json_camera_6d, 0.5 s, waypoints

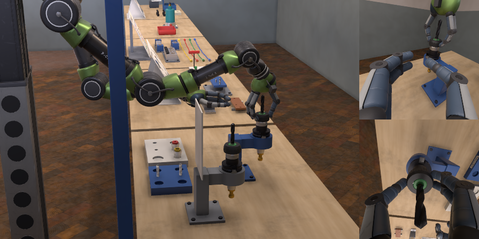R 292 -17 1889, 2 94 33, -93 14 -35, 44, tips 0 -31 146, 12 30 147, -12 31 147. L 169 -62 2013, 91 21 -37, -42 32 -85, 24, tips 0 21 145, 12 -20 146, -12 -20 147. Base. Camera 1640, -1 -94 -33
{"right": {"position": [0.292, -0.017, 1.889], "rotation": [0.373, 0.305, -0.876, -0.928, 0.138, -0.347], "gripper": 0.044, "thumb": [0.000, -0.031, 0.146], "index": [0.012, 0.030, 0.147], "middle": [-0.012, 0.031, 0.147]}, "left": {"position": [0.169, -0.062, 2.013], "rotation": [0.061, -0.922, -0.383, -0.421, 0.324, -0.847], "gripper": 0.024, "thumb": [0.000, 0.021, 0.145], "index": [0.012, -0.020, 0.146], "middle": [-0.012, -0.020, 0.147]}, "base": [0.000, 0.000, 0.000]}

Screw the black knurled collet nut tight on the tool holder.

{"right": {"position": [0.291, -0.018, 1.893], "rotation": [0.848, 0.169, -0.503, -0.530, 0.287, -0.798], "gripper": 0.051, "thumb": [0.000, -0.035, 0.146], "index": [0.012, 0.034, 0.147], "middle": [-0.012, 0.036, 0.147]}, "left": {"position": [0.169, -0.062, 2.013], "rotation": [0.061, -0.922, -0.383, -0.421, 0.324, -0.847], "gripper": 0.024, "thumb": [0.000, 0.021, 0.145], "index": [0.012, -0.020, 0.146], "middle": [-0.012, -0.020, 0.146]}, "base": [0.000, 0.000, 0.000]}
